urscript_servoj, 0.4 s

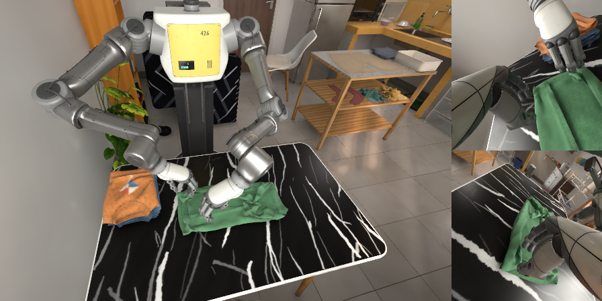R joints 52 54 -70 110 80 -44 -20, 573 -130 800, 0 0 -100, 18 98 0, 33, tips 14 26 134, 25 75 135, 7 76 136, -12 76 131. L joints 52 15 -37 73 66 -70 -34, 707 -30 830, 0 -7 -100, -22 97 -7, 33, tips 15 -26 134, 25 -76 135, 7 -76 135, -11 -76 132. Torso joints 716. Base. Camera 1094 -113 1461, -71 20 -67, 23 97 4
servoj([0.9051, 0.9481, -1.2178, 1.9156, 1.3901, -0.7700, -0.3522]) # right
rq_move(173) # right
set_thumb([0.014, 0.026, 0.134]) # right
set_index([0.025, 0.075, 0.135]) # right
set_middle([0.007, 0.076, 0.136]) # right
set_ring([-0.012, 0.076, 0.131]) # right
servoj([0.9032, 0.2676, -0.6431, 1.2783, 1.1606, -1.2177, -0.5857]) # left
rq_move(173) # left
set_thumb([0.015, -0.026, 0.134]) # left
set_index([0.025, -0.076, 0.135]) # left
set_middle([0.007, -0.076, 0.135]) # left
set_ring([-0.011, -0.076, 0.132]) # left
set_torso([0.716])
set_base([0.000, 0.000, 0.0000])

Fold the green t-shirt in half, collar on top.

servoj([0.9137, 0.9334, -1.2475, 1.9026, 1.3774, -0.7546, -0.3540]) # right
set_thumb([0.014, 0.025, 0.135]) # right
servoj([0.9252, 0.1772, -0.7074, 1.2115, 1.0699, -1.1725, -0.5205]) # left
set_thumb([0.014, -0.026, 0.134]) # left
set_base([0.000, 0.000, -0.0003])
